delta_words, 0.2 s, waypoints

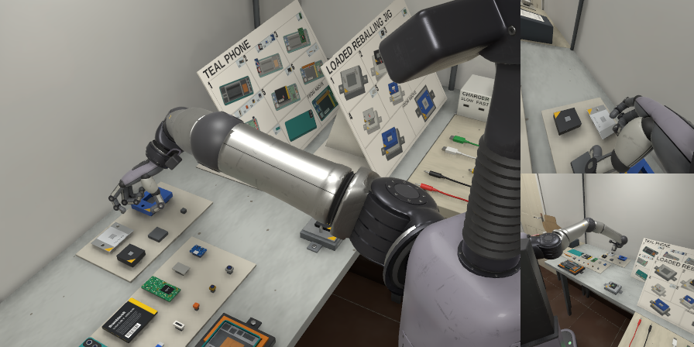R -290 827 957, -2 92 -39, -100 0 4, 32, tips 13 9 91, 13 70 92, 6 36 63, -8 34 55. Base. Camera 900, -3 61 79, 100 6 0

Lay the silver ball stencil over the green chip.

R left 29 down 2 tipnear 2 cw 12 close 1t500500501i500500500m500500500r500500500 B500500500
